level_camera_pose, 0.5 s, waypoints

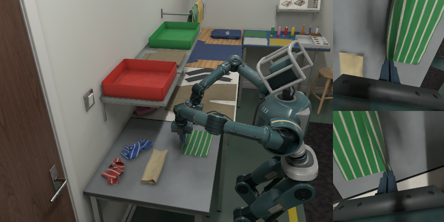R 121 1013 1607, -22 98 -3, -95 -20 25, 2. L 66 1016 1387, 6 100 4, 96 -5 -27, 2. Base. Camera 1095, -1 51 86, 100 3 0
R530753652478598497405480525002 L517754597506600504596495473002 B500500500

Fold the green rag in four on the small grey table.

R541753649469595499408471527000 L525754594515599499595486472003
